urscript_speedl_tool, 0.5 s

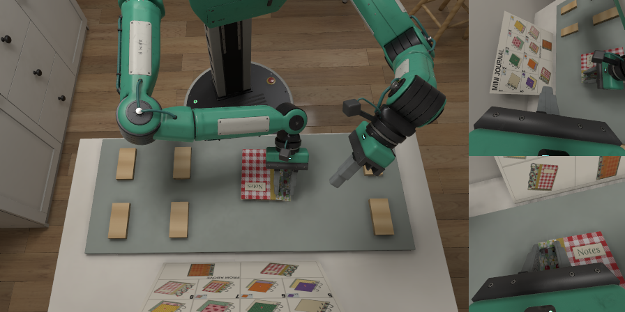R 108 912 273, -4 71 -70, -100 -1 5, 32. L 188 666 219, -53 71 -46, 11 59 80, 0. Base. Camera 953, -3 92 38, 100 4 0

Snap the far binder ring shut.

speedl(in_tool([0.001, 0.001, 0.001, 0.00, 0.00, 0.00]), a=5) # right
rq_move(64) # right
speedl(in_tool([0.000, 0.000, 0.000, 0.00, 0.00, 0.00]), a=5) # left
rq_move(255) # left
set_base([0.000, 0.000, 0.000])
